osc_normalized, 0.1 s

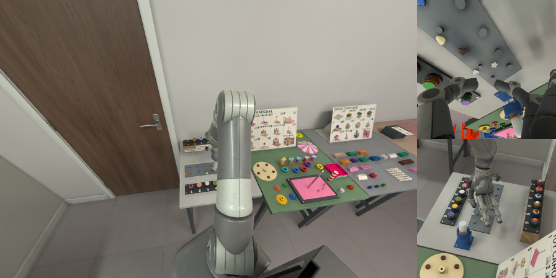R 471 -297 56, -12 -20 -97, 39 -91 14, 30, tips 0 -28 158, 30 125 157, 0 25 160, -30 125 157. Camera 11 111 826, 64 -41 -66, -54 -84 0

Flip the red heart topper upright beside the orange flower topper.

[-0.009, 0.010, -0.001, -0.029, 0.066, -0.081, 0.61, 0.000, 0.000, 0.000, 0.000, 0.000, 0.000, 0.000, 0.000, 0.000, 0.000, 0.000, 0.000]
